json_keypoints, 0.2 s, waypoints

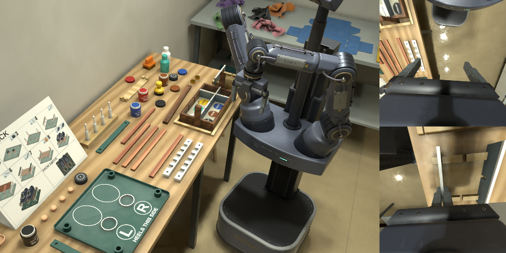R -193 -396 48, 0 1 -100, 21 -98 -1, 5. L 370 -73 321, 0 0 -100, 0 100 0, 110. Base. Camera 1496 424 1175, -65 -43 -63, -59 81 5
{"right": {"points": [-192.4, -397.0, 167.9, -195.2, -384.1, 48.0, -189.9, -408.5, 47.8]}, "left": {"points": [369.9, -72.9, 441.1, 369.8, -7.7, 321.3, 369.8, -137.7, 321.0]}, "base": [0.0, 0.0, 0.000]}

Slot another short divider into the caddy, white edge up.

{"right": {"points": [-185.5, -394.2, 202.5, -188.1, -383.7, 82.6, -183.7, -403.3, 82.4]}, "left": {"points": [369.9, -72.5, 441.3, 369.8, -7.4, 321.3, 369.8, -137.4, 321.2]}}
